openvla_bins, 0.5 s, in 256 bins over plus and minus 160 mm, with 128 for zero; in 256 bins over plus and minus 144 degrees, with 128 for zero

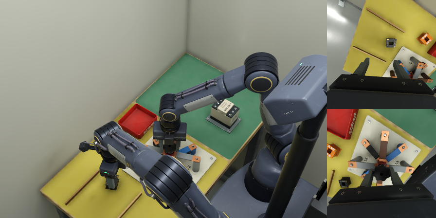R 22 134 1609, 0 62 78, 100 6 -5, 45. L -157 215 1494, 0 62 78, 26 -76 60, 70. Base. Camera 1458, -1 -62 -78

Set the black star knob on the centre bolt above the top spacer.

129 128 128 128 163 172 83 128 128 128 128 128 128 162 128 128 128
